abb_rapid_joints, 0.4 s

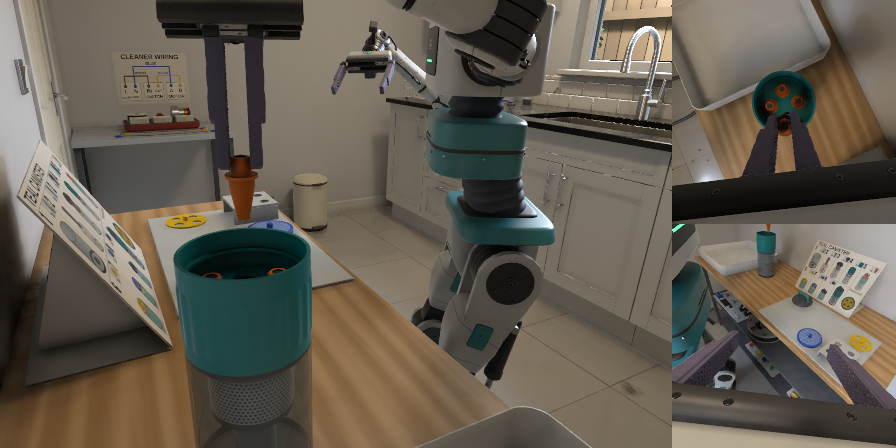R joints -14 58 44 124 -52 91 -43, 314 -261 336, 19 85 -48, 97 -24 -4, 128. L joints 109 76 -86 70 -115 114 89, 387 674 337, -9 33 -94, 97 25 0, 18. Torso joints 388. Camera 261 1101 429, 8 -94 -34, -100 -8 1
T_ROB_R: MoveAbsJ [-14.2,57.8,44.4,123.6,-52.5,90.9,-43.0], vmax, fine, tool0;
T_ROB_R: g_MoveTo 128.0;
T_ROB_L: MoveAbsJ [109.2,76.3,-85.6,70.4,-115.3,114.5,89.1], vmax, fine, tool0;
T_ROB_L: g_MoveTo 18.4;
Set_torso [387.5];

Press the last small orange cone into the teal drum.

T_ROB_R: MoveAbsJ [-14.2,57.9,44.3,123.6,-52.5,90.9,-43.0], vmax, fine, tool0;
T_ROB_L: MoveAbsJ [109.1,75.9,-85.6,68.4,-116.6,114.0,88.5], vmax, fine, tool0;
T_ROB_L: g_MoveTo 0.0;
